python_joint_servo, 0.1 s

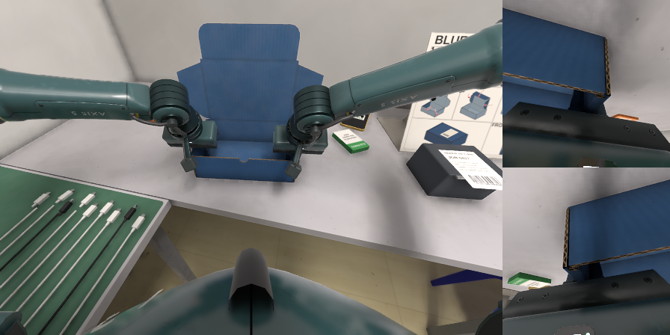R joints 120 27 -125 113 -102 59 -88, 495 -108 23, 46 -3 -89, 7 100 0, 10. L joints 107 38 -110 111 -108 68 -105, 513 131 27, 47 -3 -88, 6 100 0, 10. Torso joints 233. Base. Head 0 45. Camera 111 0 364, 71 0 -71, 0 -100 0
right.servo_j([2.099, 0.463, -2.188, 1.964, -1.775, 1.036, -1.534])
right.gripper.move(0.010)
left.servo_j([1.862, 0.666, -1.912, 1.944, -1.893, 1.181, -1.830])
left.gripper.move(0.010)
torso.move(0.233)
base.move(0.000, 0.000, 0.000)
head.move(0.000, 0.786)

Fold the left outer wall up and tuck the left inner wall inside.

right.servo_j([2.098, 0.464, -2.189, 1.967, -1.778, 1.034, -1.535])
right.gripper.move(0.008)
left.servo_j([1.862, 0.664, -1.912, 1.945, -1.894, 1.184, -1.823])
left.gripper.move(0.008)
base.move(0.000, 0.000, -0.001)
